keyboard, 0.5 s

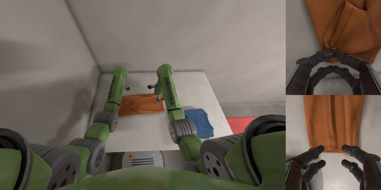R 120 665 406, 0 100 0, -13 0 99, 35, tips 19 -25 146, 18 25 146, -18 26 147, -18 -26 147. L -223 719 426, -34 93 -15, 4 -14 -99, 0, tips 18 8 145, 18 -7 144, -18 -5 143, -18 5 143. Base. Head -3 58. Camera 775, 0 85 53, 100 0 0

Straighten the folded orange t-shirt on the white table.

L> d1 f18 w4 k2 thumb 0 7 5 index 0 -9 8 middle 0 -9 7 ring 0 9 7
